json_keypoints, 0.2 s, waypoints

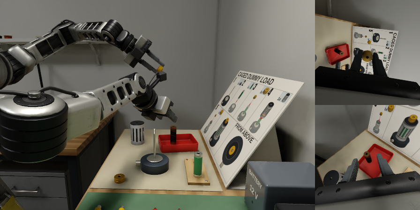R 592 117 119, 55 59 -60, 73 -68 0, 48. L 577 235 280, 79 2 -62, 60 -21 77, 26. Camera 484 -568 319, 11 97 -22, 99 -11 -1
{"right": {"points": [526.0, 46.4, 190.2, 566.7, 140.0, 118.6, 616.5, 94.0, 118.8]}, "left": {"points": [482.4, 233.4, 353.5, 590.7, 230.5, 297.1, 563.0, 240.3, 262.0]}}

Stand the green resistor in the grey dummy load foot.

{"right": {"points": [519.6, 9.4, 201.5, 565.3, 100.5, 129.8, 612.5, 51.9, 130.1]}, "left": {"points": [482.5, 233.3, 353.7, 583.0, 233.2, 287.4, 570.9, 237.5, 272.1]}}
